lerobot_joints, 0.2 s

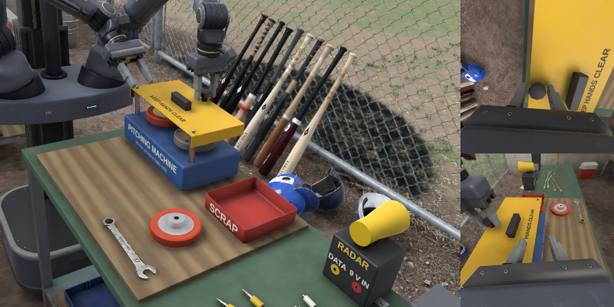R joints -25 39 35 111 77 -58 106, 465 104 240, 80 19 -58, 23 -97 0, 48. L joints 13 32 19 77 -31 76 -164, 531 275 205, 0 0 -100, 7 -100 0, 42. Torso joints 437. Base. Camera 1578 -410 736, -69 53 -50, 55 83 11
{"right_j1.pos": -24.7, "right_j2.pos": 39.2, "right_j3.pos": 35.2, "right_j4.pos": 111.5, "right_j5.pos": 76.9, "right_j6.pos": -58.0, "right_j7.pos": 106.3, "right_grip.pos": 44, "left_j1.pos": 13.1, "left_j2.pos": 31.8, "left_j3.pos": 19.4, "left_j4.pos": 77.2, "left_j5.pos": -31.2, "left_j6.pos": 76.1, "left_j7.pos": -163.9, "left_grip.pos": 38, "t1.pos": 437.4, "forward.pos": 0.0, "left.pos": 0.0, "turn_left.pos": 0.0}

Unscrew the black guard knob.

{"right_j1.pos": -24.7, "right_j2.pos": 39.2, "right_j3.pos": 35.2, "right_j4.pos": 111.5, "right_j5.pos": 76.9, "right_j6.pos": -58.0, "right_j7.pos": 106.3, "right_grip.pos": 44, "left_j1.pos": 13.2, "left_j2.pos": 31.9, "left_j3.pos": 19.5, "left_j4.pos": 77.0, "left_j5.pos": -31.2, "left_j6.pos": 76.2, "left_j7.pos": -164.9, "left_grip.pos": 38, "t1.pos": 437.4, "forward.pos": 0.1, "left.pos": 0.1, "turn_left.pos": 0.0}
